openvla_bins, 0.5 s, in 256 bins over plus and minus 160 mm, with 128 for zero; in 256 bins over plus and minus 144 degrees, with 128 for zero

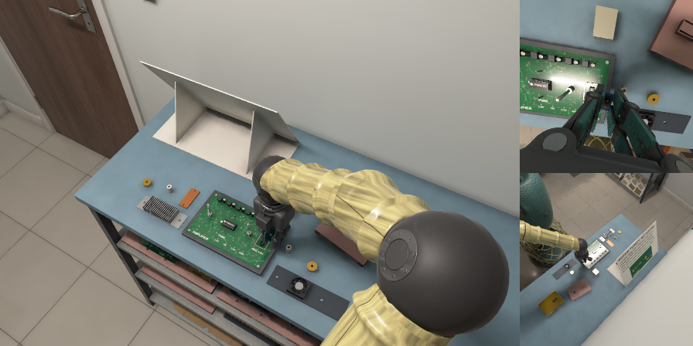R 35 149 1048, 3 61 79, 79 47 -39, 15. Base. Camera 997, -3 -61 -79

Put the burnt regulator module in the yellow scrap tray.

213 149 106 129 146 150 0 128 128 128
